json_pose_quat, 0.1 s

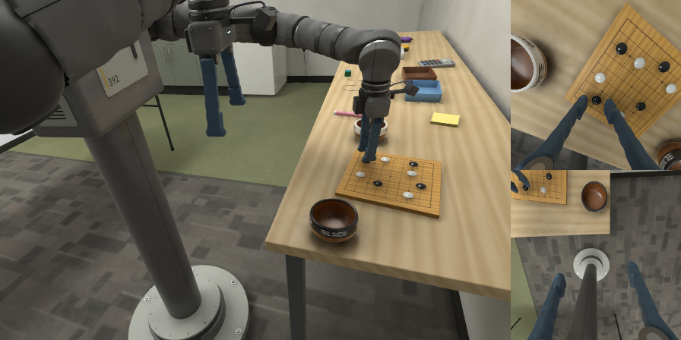R 394 -134 259, 0 0 -100, 0 -100 0, 124. L 683 95 47, 0 0 -100, 18 -98 0, 34. Camera 579 -623 471, -24 80 -55, 97 22 -10
{"right": {"position": [0.394, -0.134, 0.259], "rotation": [0.000, -1.000, 0.000, 0.000], "gripper": 0.124}, "left": {"position": [0.683, 0.095, 0.047], "rotation": [0.002, -0.996, -0.088, 0.001], "gripper": 0.034}}

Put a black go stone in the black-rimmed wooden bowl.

{"left": {"position": [0.684, 0.095, 0.030], "rotation": [0.002, -0.996, -0.088, 0.000], "gripper": 0.029}}
